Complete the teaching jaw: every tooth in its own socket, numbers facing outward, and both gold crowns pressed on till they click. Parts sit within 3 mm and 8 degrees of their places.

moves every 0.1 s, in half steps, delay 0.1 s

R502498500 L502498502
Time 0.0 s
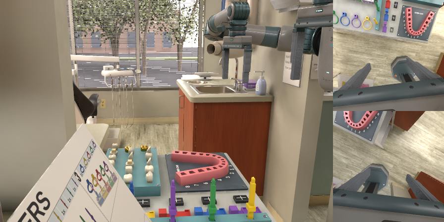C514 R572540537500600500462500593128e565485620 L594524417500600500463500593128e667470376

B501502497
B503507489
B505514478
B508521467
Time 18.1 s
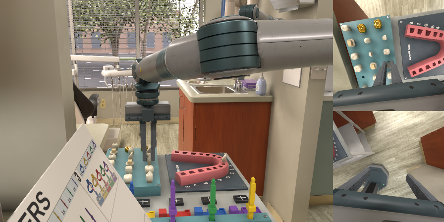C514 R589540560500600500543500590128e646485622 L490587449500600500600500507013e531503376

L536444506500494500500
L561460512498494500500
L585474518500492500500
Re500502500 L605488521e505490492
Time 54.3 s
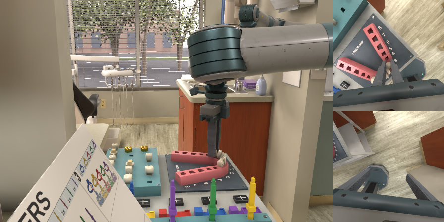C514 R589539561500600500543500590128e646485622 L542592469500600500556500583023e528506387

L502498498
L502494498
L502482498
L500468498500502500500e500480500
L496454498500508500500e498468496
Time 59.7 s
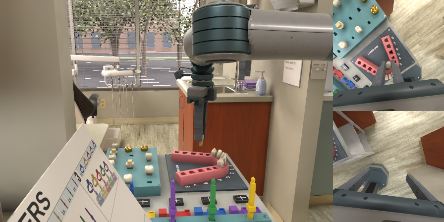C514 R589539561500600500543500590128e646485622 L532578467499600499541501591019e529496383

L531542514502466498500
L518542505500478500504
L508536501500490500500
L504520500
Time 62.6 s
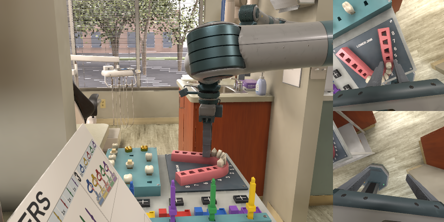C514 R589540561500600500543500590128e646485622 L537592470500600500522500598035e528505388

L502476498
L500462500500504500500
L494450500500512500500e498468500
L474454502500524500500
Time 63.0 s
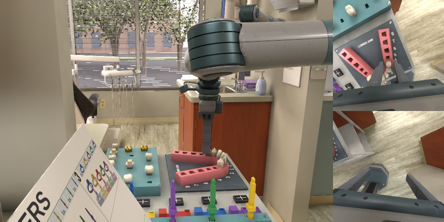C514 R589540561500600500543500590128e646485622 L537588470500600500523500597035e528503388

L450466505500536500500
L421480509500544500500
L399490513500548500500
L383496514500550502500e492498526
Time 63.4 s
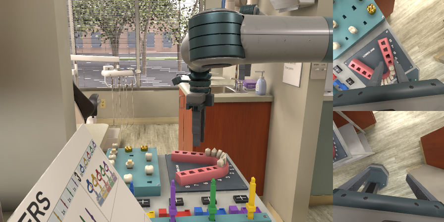C514 R589539561500600500543500590128e646485622 L527583472501600500543500590035e528499388

L377498515500550502500e494496534
L375498515502550502500
L375498515502548502500
L375498515502548502500
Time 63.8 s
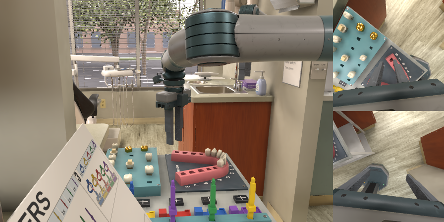C514 R589540561500600500543500590128e646485622 L507583474501600500567499575035e526498392

L375498515500548502500
L375498515500550504500
L375498515500550504500e492510580
L377498515500550504500e493510594
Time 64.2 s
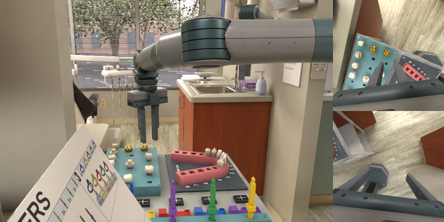C514 R589539561500600500543500590128e646485622 L486583477501600500585499553035e525500401

L377498515500548504500
L389502514500548504500
L405508511502548504500
L433524507500544504500
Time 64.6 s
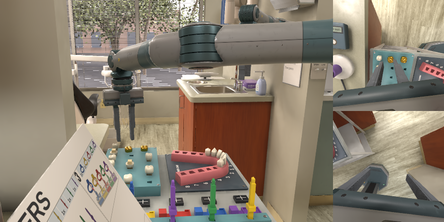C514 R589540561500600500543500590128e646485622 L465583480501600500596499527035e524502417

L460540503500536504500
L482544503500522504500
L494540500
L498524498500504502500
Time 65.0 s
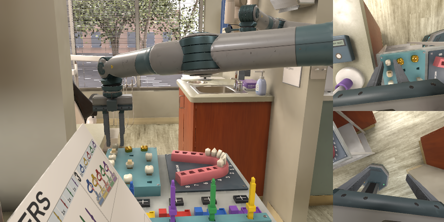C514 R589540561500600500543500590128e646485622 L458589481501600500600499509035e525508429

hold
hold
hold
hold
hold
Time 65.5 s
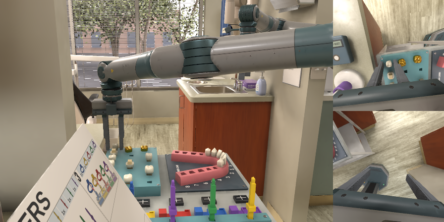C514 R589540561500600500543500590128e646485622 L458592481500600500600500507035e526510430

hold
L506496498
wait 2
L504498496
hold
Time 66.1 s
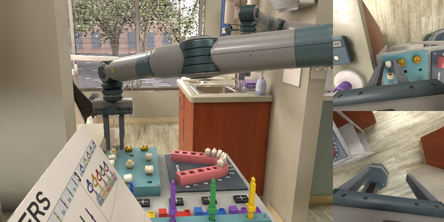C514 R589540561500600500543500590128e646485622 L458591481500600500600500507035e526510429

hold
L504498498500500500483
hold
hold
L502498498500500500497
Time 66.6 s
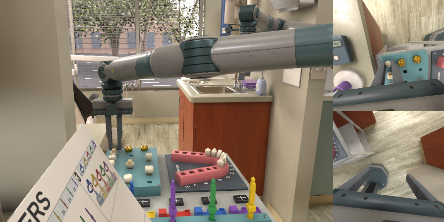C514 R589540561500600500543500590128e646485622 L458591481500600500600500508019e526510429

hold
L504488498
L504474498
L504454498500504500500
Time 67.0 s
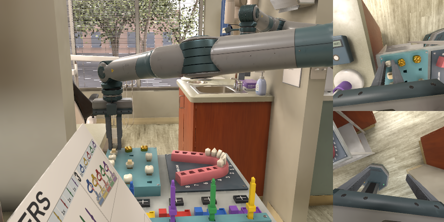C514 R589540561500600500543500590128e646485622 L458591481500600500600500508019e526510430

L506438496500508500500
L517434493500518500500e498462476
L531440486500530500500e495462454
L556456474500538500500e493464423
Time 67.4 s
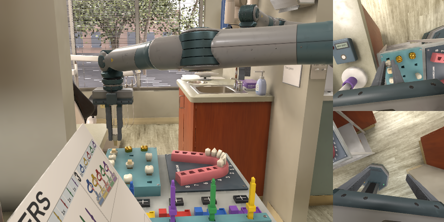C514 R589540561500600500543500590128e646485622 L459582480500600500600500501019e525505427

L579472463500542500500
L602484453502544500500
L618494446502546498500
L628496443500546498500e514490385
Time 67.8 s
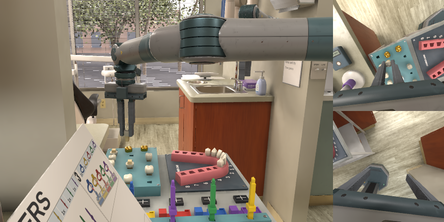C514 R589539561500600500543500590128e646485622 L472577474499600500597501477019e524499410

L630498443500546498500e517494393
L632498443500544496500e521492403
L632500443500544496500
L630500443500544496500
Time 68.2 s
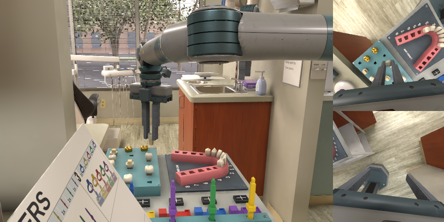C514 R589539561500600500543500590128e646485622 L493577465499600500588501453019e527497389

L630500445500546498500
L630498445500546498500
L630498443498546498500e529498432
L628498445498544498500e529496436
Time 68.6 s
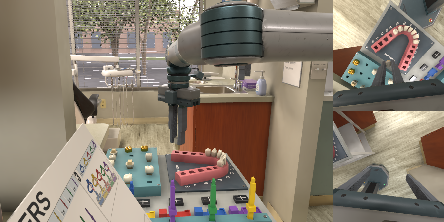C514 R589539560500600500543500590128e646485622 L514577456499600501573501431019e532497374

L622498448498544498500e526498448
L605506455498544498500e521504457
L585516464500546496493
L560530474500540496500
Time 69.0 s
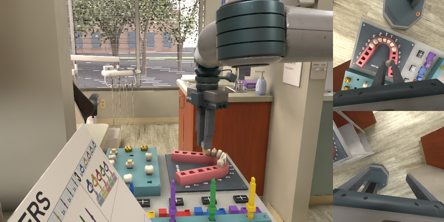C514 R589539560500600500543500590128e646485622 L533577447499600500553501415019e537497364

L537542485500532498500
L519542493500520500500
L508536497500510500500
L504522498
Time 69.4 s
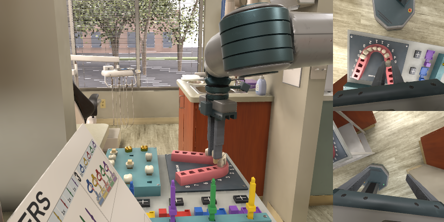C514 R589540560500600500543500590128e646485622 L539584445500600500537500407019e538500361

hold
hold
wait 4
L500500502
hold
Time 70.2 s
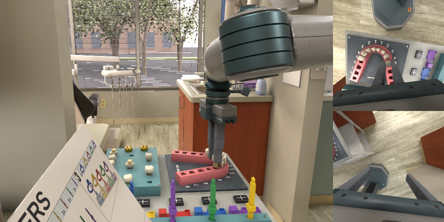C514 R589539560500600500543500590128e646485622 L539586445500600500537500407019e538501361

hold
L502498500
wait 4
L502500500
L502506500
L502510500
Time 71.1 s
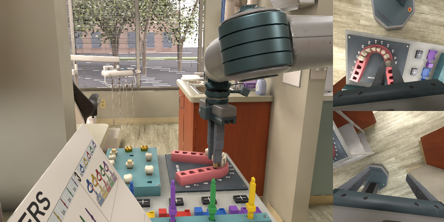C514 R589539560500600500543500590128e646485622 L539587445500600500537500407019e538502361

L502512498
L502512498
L502512498
L502514500
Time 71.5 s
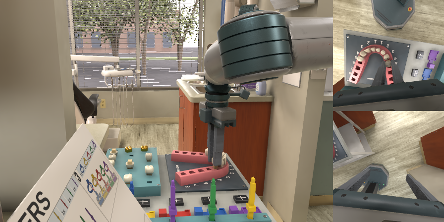C514 R589539560500600500543500590128e646485622 L539589445500600500537500407019e538503362

L502514500
L502514500
L502510500
hold
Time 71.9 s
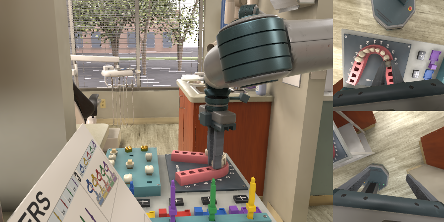C514 R589539560500600500543500590128e646485622 L539591445500600500537500407019e538504362

hold
hold
L502498500500500500518
hold
hold
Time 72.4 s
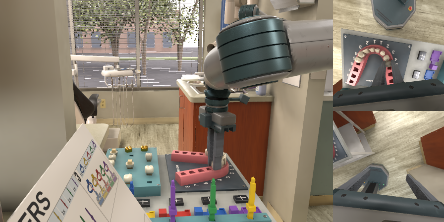C514 R589539560500600500543500590128e646485622 L539592445500600500537500407027e538504362

hold
L502496500
L502484500
L502470500
L498456500500492500500
